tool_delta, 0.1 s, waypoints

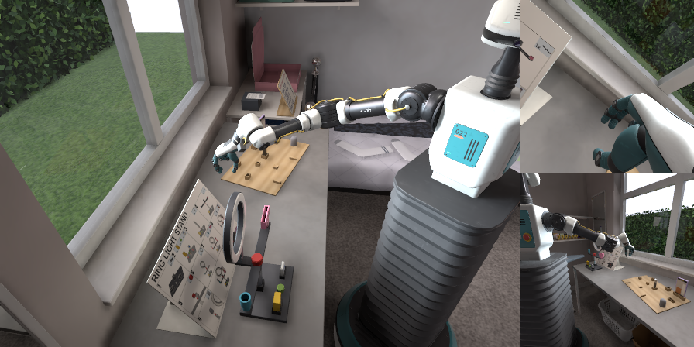R -167 798 1025, 0 100 0, -99 0 12, 40, tips 15 19 124, 24 74 125, 6 74 125, -10 40 66, -21 39 59. Base. Camera 1002, -3 63 78, 100 4 0

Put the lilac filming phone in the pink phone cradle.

R451518509500500505501t500500500i500500500m500500501r500500500l500500500 B500500500
